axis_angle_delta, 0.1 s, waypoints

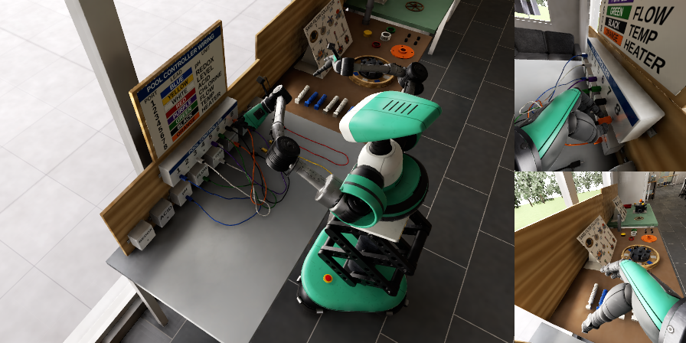R 493 -399 264, 71 1 -71, 1 -100 0, 96, tips 15 -12 123, 21 106 124, 4 106 125, -13 107 122, -28 104 102. L 658 41 210, 71 2 -71, 3 -100 0, 2, tips 14 -35 124, 16 -58 126, 6 -45 63, -10 -41 56, -22 -41 51. Base. Camera -14 975 1353, 32 -52 -79, -85 -52 0

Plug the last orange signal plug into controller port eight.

right position: 0.1 -0.1 0.0; rotation: -0.21 0.85 -0.49 0.3; thumb: 0.0 0.0 0.0; index: 0.0 0.0 0.0; middle: 0.0 0.0 0.0; ring: 0.0 0.0 0.0; little: 0.0 0.0 0.0
left position: 0.6 -0.1 -0.1; rotation: -0.25 -0.70 -0.66 0.3; gripper: 0.0; thumb: 0.5 -3.0 -1.4; index: 0.6 3.2 -1.7; middle: 0.0 0.0 0.1; ring: 0.0 0.0 0.0; little: 0.1 0.0 0.0
base: 0.0 0.0 0.0
